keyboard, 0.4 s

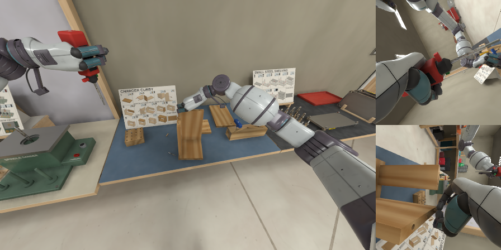R -39 396 608, -57 60 56, -71 -2 -70, 0, tips 24 46 133, 28 67 136, 9 56 79. L -260 91 456, 56 2 83, -82 11 56, 0, tips 13 -57 141, 27 -38 131, 8 -44 97. Base. Head -11 41. Camera 1442, 0 66 76, 100 0 0

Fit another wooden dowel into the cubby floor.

R> f3 w1 thumb -1 -4 2 index -1 5 2
